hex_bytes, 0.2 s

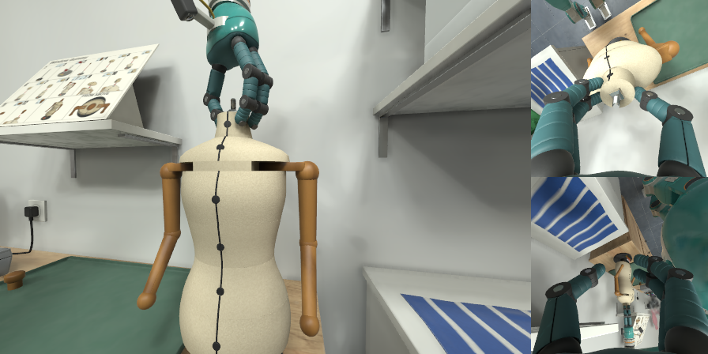R 362 -81 -52, -40 86 32, -64 -2 -77, 39, tips 0 -29 145, 12 27 147, -12 27 147. L -48 -75 263, 2 100 -1, -76 2 65, 39, tips 0 27 145, 12 -29 146, -12 -29 146. Base. Head 10 2. Camera 1114, 0 3 100, 100 0 0

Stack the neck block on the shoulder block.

800800800800800800B0080080080080080080080080080080080180B800800800CEE8008C887480076F85980077584C800800800800800
